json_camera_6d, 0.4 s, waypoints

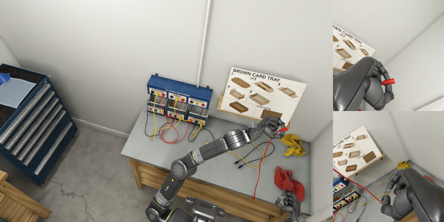R 558 421 1214, -53 -34 78, 81 -47 35, 9, tips 17 29 106, 18 64 108, 6 43 74, -10 40 66, -22 39 59. L 486 79 1000, 96 29 -6, -27 78 -57, 1, tips 15 -34 107, 19 -56 108, 7 -45 63, -10 -44 56, -22 -42 51. Base. Camera 1602, -1 -59 -81
{"right": {"position": [0.558, 0.421, 1.214], "rotation": [-0.248, -0.814, -0.526, 0.812, -0.471, 0.345], "gripper": 0.009, "thumb": [0.017, 0.029, 0.106], "index": [0.018, 0.064, 0.108], "middle": [0.006, 0.043, 0.074], "ring": [-0.010, 0.040, 0.066], "little": [-0.022, 0.039, 0.059]}, "left": {"position": [0.486, 0.079, 1.000], "rotation": [0.120, -0.559, -0.820, -0.268, 0.777, -0.569], "gripper": 0.001, "thumb": [0.015, -0.034, 0.107], "index": [0.019, -0.056, 0.108], "middle": [0.007, -0.045, 0.063], "ring": [-0.010, -0.044, 0.056], "little": [-0.022, -0.042, 0.051]}, "base": [0.000, 0.000, 0.000]}

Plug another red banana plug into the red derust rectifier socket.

{"right": {"position": [0.559, 0.421, 1.212], "rotation": [-0.247, -0.813, -0.527, 0.812, -0.471, 0.345], "gripper": 0.009, "thumb": [0.017, 0.029, 0.106], "index": [0.018, 0.065, 0.108], "middle": [0.006, 0.044, 0.074], "ring": [-0.010, 0.040, 0.066], "little": [-0.022, 0.039, 0.059]}, "left": {"position": [0.405, 0.055, 1.017], "rotation": [0.100, -0.574, -0.813, -0.161, 0.797, -0.582], "gripper": 0.000, "thumb": [0.016, -0.044, 0.102], "index": [0.021, -0.047, 0.103], "middle": [0.007, -0.045, 0.063], "ring": [-0.010, -0.043, 0.056], "little": [-0.021, -0.042, 0.050]}, "base": [0.000, 0.000, 0.000]}
